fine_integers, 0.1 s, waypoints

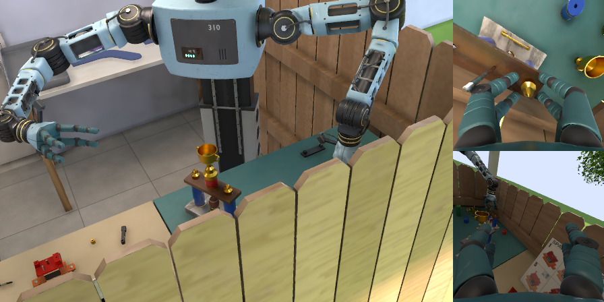R 541 -226 389, 16 98 -7, 93 -12 35, 112, tips 19 -66 131, 19 66 131, -19 66 131, -19 -66 131. L 319 435 157, 0 0 -100, -92 38 0, 30, tips 19 23 131, 19 -23 131, -19 -23 131, -19 23 131. Base. Camera 1304 374 1035, -75 -22 -62, -22 97 -8
54138,-22581,38864,-12057,-14702,-15316,11170,1857,-6584,13116,1857,6569,13122,-1857,6569,13122,-1857,-6569,13122,31859,43462,15674,17444,-26120,-87,2962,1881,2295,13087,1857,-2287,13129,-1857,-2304,13116,-1857,2314,13125,0,0,0

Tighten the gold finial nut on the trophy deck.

54110,-22571,38876,-12054,-14708,-15330,11170,1857,-6583,13116,1857,6567,13122,-1857,6567,13122,-1857,-6567,13122,31873,43482,15713,24187,-20125,-39,2982,1882,2304,13159,1857,-2313,13133,-1857,-2267,13108,-1857,2285,13143,0,0,-4
